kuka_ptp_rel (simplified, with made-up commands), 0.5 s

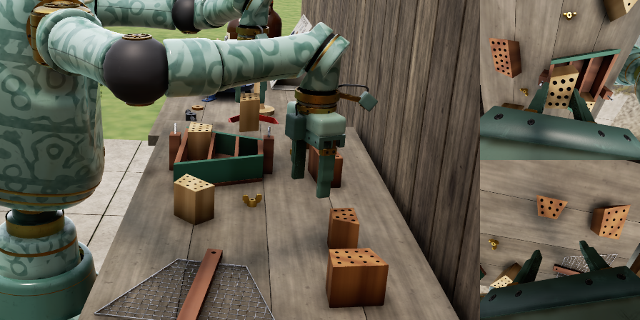R joints 99 79 -88 96 127 -111 46, 453 -480 145, 0 1 -100, 13 -99 -1, 74. L joints 95 -3 -75 78 129 -129 20, 469 -75 185, 0 -1 -100, -96 28 0, 42. Torso joints 286. Base. Camera 65 -1386 518, 27 91 -33, 96 -27 4

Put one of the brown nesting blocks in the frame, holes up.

R: PTP_REL {A1 -1.91, A2 -2.77, A3 2.49, A4 -25.22, A5 -1.05, A6 -0.57, A7 -9.12}
L: PTP_REL {A1 0.03, A2 0.00, A3 -0.04, A4 0.14, A5 0.03, A6 0.05, A7 0.12}
L: GRIP(31.8)
